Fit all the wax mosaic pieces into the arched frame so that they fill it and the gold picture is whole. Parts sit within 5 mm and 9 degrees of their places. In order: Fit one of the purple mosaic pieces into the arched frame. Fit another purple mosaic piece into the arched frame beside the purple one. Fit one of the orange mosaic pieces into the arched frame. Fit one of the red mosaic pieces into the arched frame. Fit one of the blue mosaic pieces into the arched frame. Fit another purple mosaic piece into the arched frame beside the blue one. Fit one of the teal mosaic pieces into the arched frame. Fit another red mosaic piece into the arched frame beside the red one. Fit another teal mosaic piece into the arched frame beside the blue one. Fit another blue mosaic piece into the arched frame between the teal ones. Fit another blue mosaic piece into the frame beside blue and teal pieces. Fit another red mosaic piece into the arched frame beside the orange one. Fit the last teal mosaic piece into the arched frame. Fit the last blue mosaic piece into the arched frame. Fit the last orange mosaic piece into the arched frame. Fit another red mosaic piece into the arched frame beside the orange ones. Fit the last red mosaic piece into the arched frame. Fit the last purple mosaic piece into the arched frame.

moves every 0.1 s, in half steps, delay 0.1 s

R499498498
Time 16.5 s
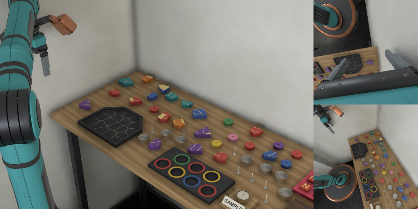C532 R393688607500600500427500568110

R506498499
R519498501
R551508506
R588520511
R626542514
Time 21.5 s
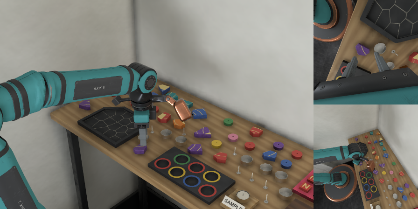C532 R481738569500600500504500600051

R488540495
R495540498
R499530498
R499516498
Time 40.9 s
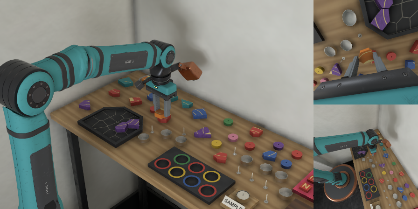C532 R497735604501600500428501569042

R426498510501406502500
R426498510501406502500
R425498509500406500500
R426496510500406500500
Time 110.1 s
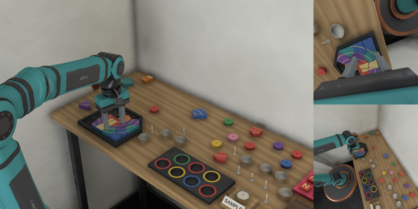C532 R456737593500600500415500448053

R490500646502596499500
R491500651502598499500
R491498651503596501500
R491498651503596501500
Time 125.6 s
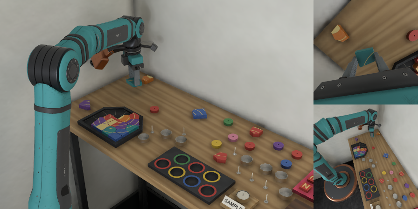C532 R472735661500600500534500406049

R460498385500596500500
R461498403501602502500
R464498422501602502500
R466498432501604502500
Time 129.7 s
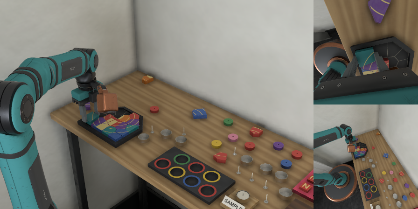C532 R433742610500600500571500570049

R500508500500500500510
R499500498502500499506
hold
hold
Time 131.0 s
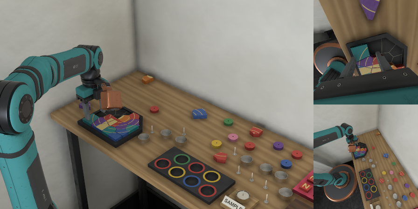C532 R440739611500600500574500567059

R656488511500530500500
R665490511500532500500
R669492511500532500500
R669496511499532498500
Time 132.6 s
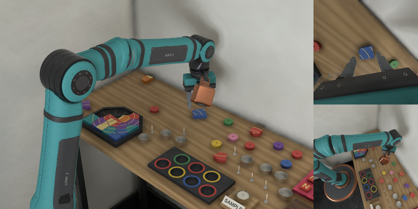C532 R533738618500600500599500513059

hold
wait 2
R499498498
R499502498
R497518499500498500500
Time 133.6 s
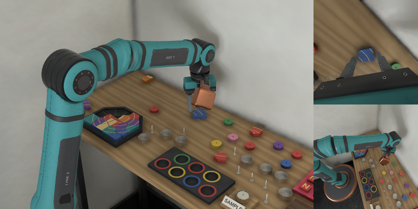C532 R533742618500600500599500513059

R499504498
hold
R497498499500500500479
hold
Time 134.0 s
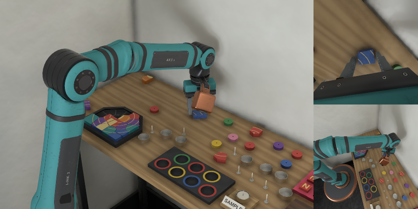C532 R533745618500600500599500513059

hold
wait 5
R498498501
hold
hold
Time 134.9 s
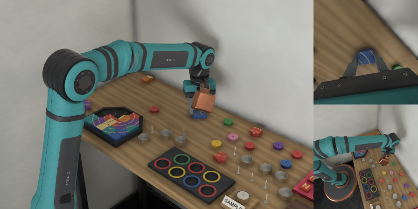C532 R533745618500600500599500513048

R499478498
R497458499500498500500
R488438499502492499500
R474436498502482499500
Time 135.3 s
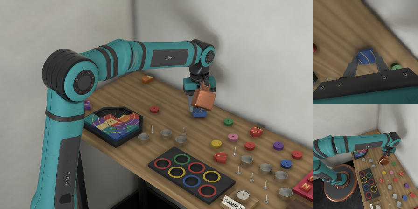C532 R533741618500600500599500514048

R444454498500462500500
R416474500500444500500
R389490501500424500500
R372496499500414500500
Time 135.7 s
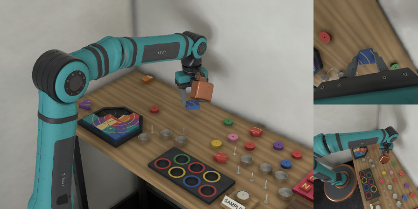C532 R523734618500600500593500536048

R365498498500408500500
R365498498500406500500
R366498500500406500500
R366496500500406500500
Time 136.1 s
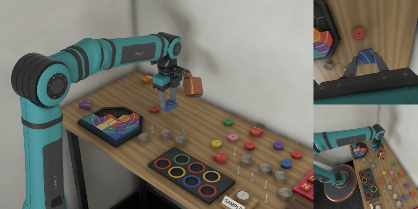C532 R502734618500600500563500578047

R363498499501408502500
R363498499501406502500
R365498498501406502500
R365498498501406502500
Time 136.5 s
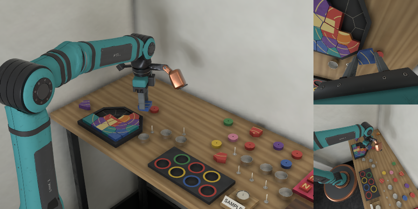C532 R479734618500600500513500599047

R365500498501408502500
R366502500501408502500
R372508499501412502500
R384512499501420502500
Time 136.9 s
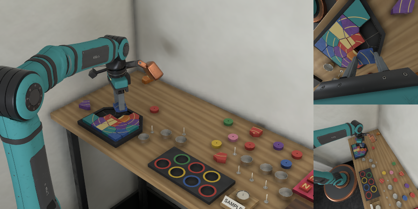C532 R457735619501600500460500592047

R412514497501438502500
R440512498501460502500
R470506498501480502500
hold
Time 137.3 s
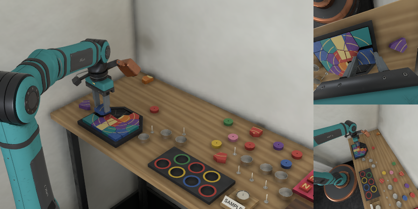C532 R443737618500600500431500573047

R497498499500498500500
hold
hold
hold
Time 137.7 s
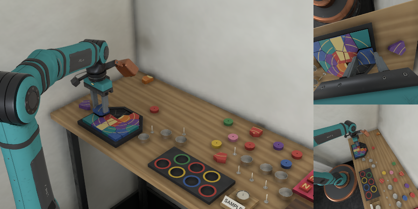C532 R442738618500600500430500571048

R501506497
R501514497
R500516496
R499512494
R499508494
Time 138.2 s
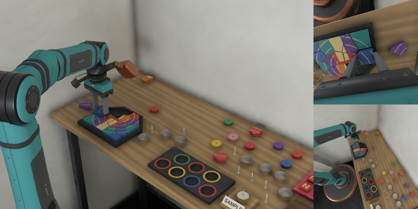C532 R442739618500600500430500571047

R500508496
R499508498
R499504498500500500510
R499500498500500500506
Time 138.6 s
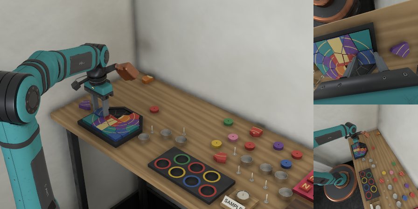C532 R442741618500600500430500571047

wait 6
R501498497
hold
hold
R501480497
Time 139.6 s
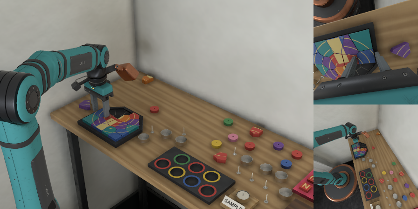C532 R442742618500600500430500571053

R500466500502500499460
R507464508503506501460
R516478521506514503460
R535492552513530507500
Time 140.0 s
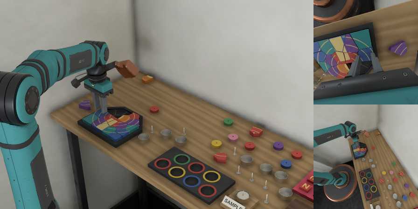C532 R442738618500600500430500572019

R555496581521546509500
R571496607525562509500
R583496623529570507500
R587496631528574505500
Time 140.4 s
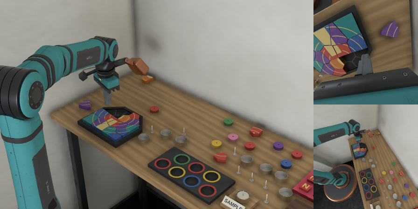C532 R450737630497599510448490585000

R590496633526576502500
R590494633524578498500
R590496633520578496500
R590496633518578495500
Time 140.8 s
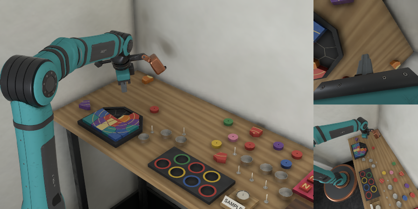C532 R464737652502597525488476596000

R588496634513576495500
R585496627509572495500
R576498616506566494500
R558502587503550496500
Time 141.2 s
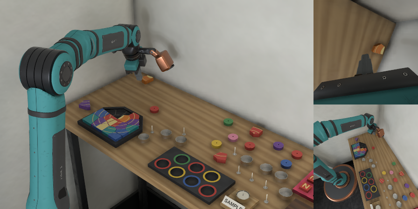C532 R479736674516595528530468590000

R538506557504534498500
R520504528
hold
R503498501
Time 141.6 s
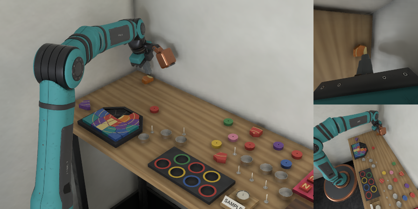C532 R487738686524594524550467580000

R501498497500500500500
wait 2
R503514501
R505528502
R505534502
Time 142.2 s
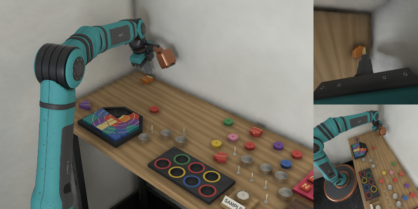C532 R487738687524594524550466580000

R502526499
R495512491
R487504484
R477502474
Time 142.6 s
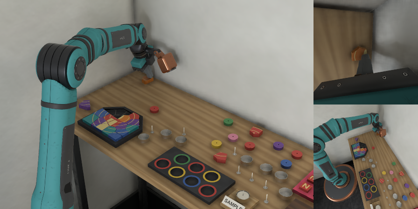C532 R488743687524594525550466580000

R469502469
R469502469
R474500473
R485486481
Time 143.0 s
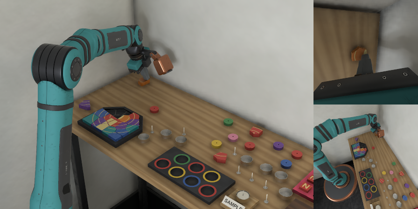C532 R483743683524594525550466580000

R493472488500502500540
R503458485498504501540
R509458479496506505540
R508470473487510514525
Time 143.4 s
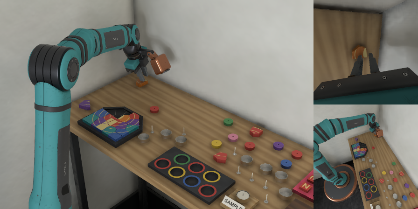C532 R482740681524594524551466579030

R503484476479516525500
R489494488471516534500
R479500502468514538500
R475504509473510530500
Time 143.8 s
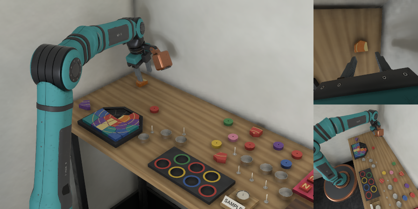C532 R482737677515598514560480578055

R481506508482506521500
R488504504491504512500
hold
hold
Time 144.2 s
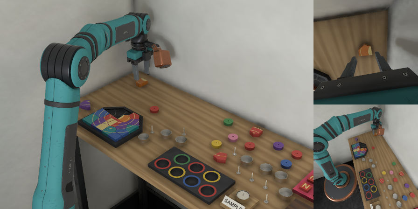C532 R479738679501600501565499576055

hold
R500518496
R500534496
R498542496
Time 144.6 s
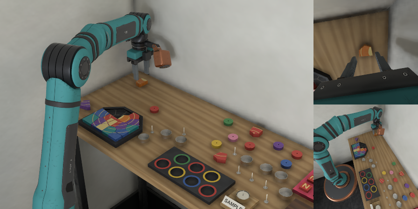C532 R479738679500600500565500576055

R499532498
hold
hold
R501498497
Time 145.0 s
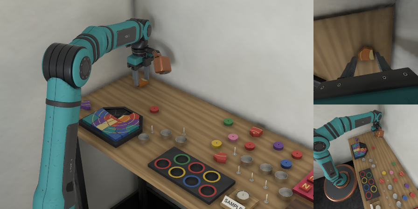C532 R479745679500600500565500576055

R501498497500500500480
hold
hold
hold
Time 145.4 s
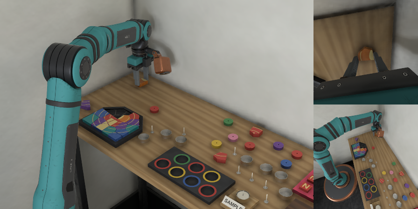C532 R479745678500600500565500576045

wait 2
R499476498
R500456496
R495438487500498500500
R490436469500494500500
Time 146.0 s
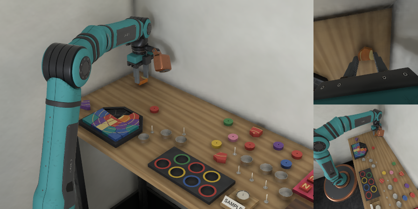C532 R479741678500600500565500576044

R477454437500476500500
R467472409500454500500
R461490394500428500500
R463496397500412500500
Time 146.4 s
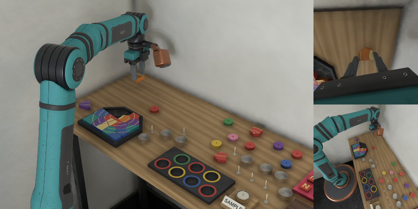C532 R475734668500600500552500585044

R468498411500402500500
R472498424500398500500
R475496434500398500500
R479496441500396500500
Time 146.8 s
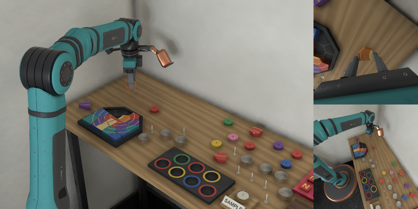C532 R470734654500600500499500600044

R481496444500398500500
R483498448500396500500
R483498452500398500500
R484498454500398500500
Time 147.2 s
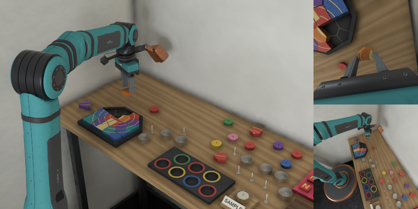C532 R466734645500600500443500582044

R485496456501398502500
R486498457501398502500
R485496460501398502500
R486498462500398500500
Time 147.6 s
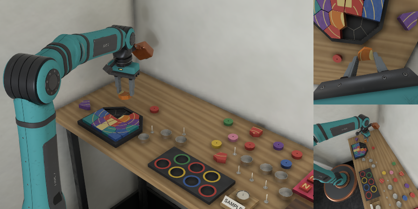C532 R464734638500600500407500536044

R486496462500396500500
R487496464500396500500
R487498464500396500500
R488498465500398500500
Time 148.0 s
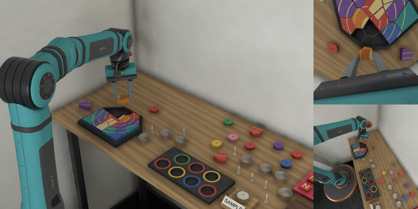C532 R462734632500600500403500477044

R488498465500398500500
R489498467500398500500
R490496469500398500500
R490498469498398501500
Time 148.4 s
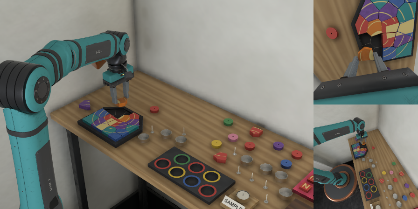C532 R460734627501600501432501427044

R488506470498398501500
R488512470498396501500
R488512470500396500500
R489508472500396500500
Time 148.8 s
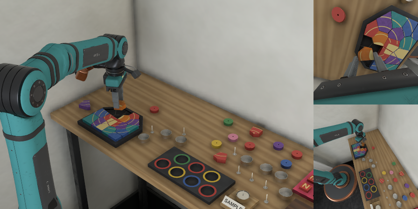C532 R458736622500600500485500401044

R490502473500398500500
R490500473500398500500
R490498473500404500500
R492496477500412500500
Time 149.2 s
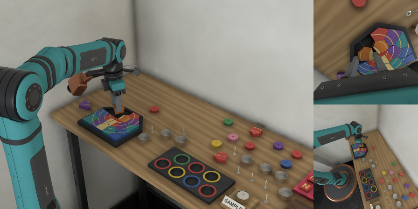C532 R456737618500600501543501410044

R495500482499432498500
R496504488499454498500
R498506492
R497502495500490500500
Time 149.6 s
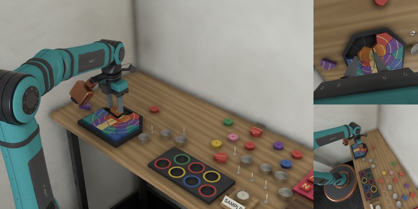C532 R456737616500600500574500432044

hold
hold
hold
R500506500
R502514499
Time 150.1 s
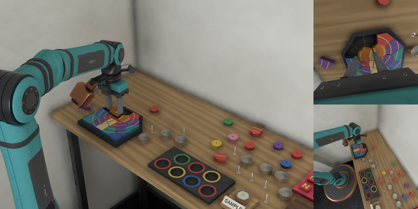C532 R455738615500600500575500434044

R500516496
R500510491
R498504492
R499502494
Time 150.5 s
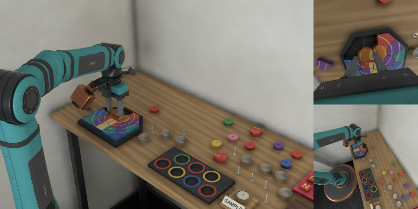C532 R455740615500600500575500434044

R500506496
R501508497
hold
R499502498500500500510
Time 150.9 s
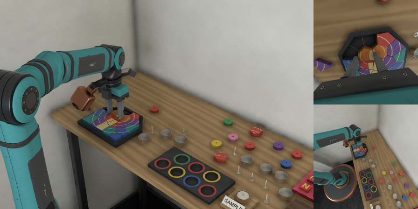C532 R455741614500600500575500434044

R499498498500500500506
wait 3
R499498498
hold
hold
R499480498
R501466497500500500503
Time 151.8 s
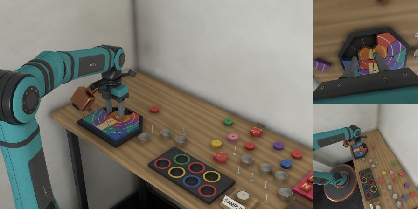C532 R455742614500600500575500434050

R512464496502502499500
R529478491501506497500
R566492483504514495500
R600498475507522492500
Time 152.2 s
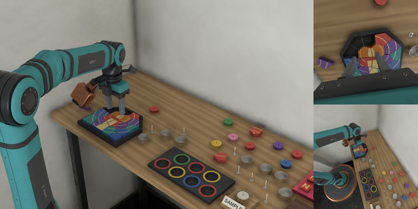C532 R457737614500600501575500433053

R634498466510530490500
R653496463509534488500
R661496461509536488500
R665496461509536486500
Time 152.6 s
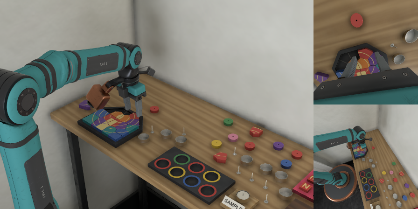C532 R476737610505600505564500423053

R665498461507538487500
R665498461507538487500
R665496461505538488500
R665498461503536489500
